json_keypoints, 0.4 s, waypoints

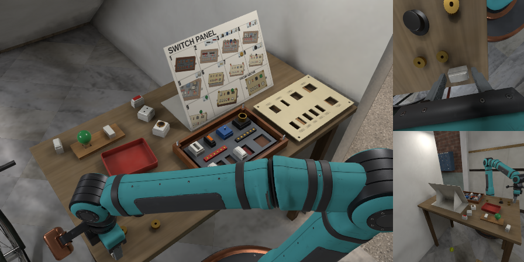R 392 208 869, 1 0 -100, -98 19 -1, 59. Base. Camera -13 387 1710, 42 -55 -72, -78 -62 2
{"arm": {"points": [391.2, 207.5, 988.5, 430.8, 200.4, 868.8, 353.2, 215.2, 868.3]}, "base": [0.0, 0.0, 0.000]}

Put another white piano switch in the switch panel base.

{"arm": {"points": [391.6, 206.9, 989.8, 418.9, 202.2, 870.0, 365.8, 212.3, 869.7]}, "base": [0.0, 0.1, 0.000]}
